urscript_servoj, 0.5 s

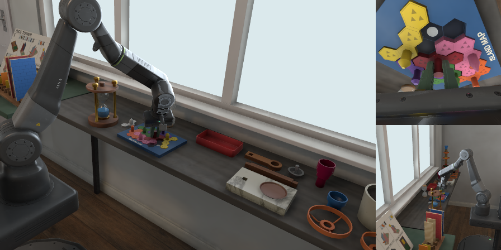R joints 22 36 87 29 54 -93, 527 -153 36, 24 33 -91, -81 58 0, 15. Torso joints 306. Base. Camera -320 -842 604, 77 48 -43, 57 -82 9
servoj([0.3792, 0.6200, 1.5268, 0.5039, 0.9479, -1.6167])
rq_move(220)
set_torso([0.306])
set_base([0.000, 0.000, 0.0000])

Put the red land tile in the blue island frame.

rq_move(172)
set_base([0.000, 0.000, 0.0001])
